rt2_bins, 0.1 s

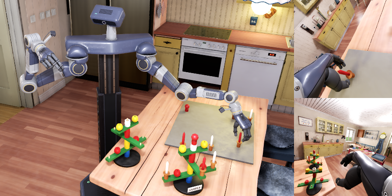R 339 -302 473, 35 58 -74, 91 0 42, 46, tips 15 16 125, 23 77 126, 6 78 126, -10 40 66, -21 39 59. L 560 655 80, -2 6 -100, -94 -34 0, 44, tips 15 -17 124, 24 -76 125, 6 -76 125, -10 -40 66, -21 -39 60. Base. Camera 1809 -273 1063, -85 25 -46, 26 97 4

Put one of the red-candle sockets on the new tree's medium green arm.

0 128 128 128 128 128 128 132 128 128 128 128 128 128 128 128 128 128 128 128 128 128 128 128 128 122 128 128 128 137 128 128 128 128 128 128 128 128 128 128 128 128 128 128 128 128 128 128
